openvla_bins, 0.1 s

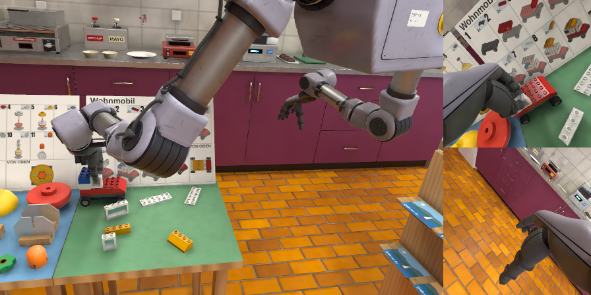R 281 -104 1306, -7 90 43, -52 -40 76, 96, tips 15 -12 123, 26 105 124, 5 106 125, -16 106 122, -40 102 103. L -364 80 937, -5 89 46, 17 46 -87, 9, tips 15 -34 124, 21 -58 126, 5 -58 125, -12 -43 56, -28 -40 51. Base. Camera 597, 7 -90 -43

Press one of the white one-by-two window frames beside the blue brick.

128 128 128 128 128 128 255 128 128 128 128 128 128 128 128 128 128 128 128 128 128 128 129 131 129 128 128 128 0 128 128 128 128 128 128 128 128 128 128 128 128 128 128 128 128 128 128
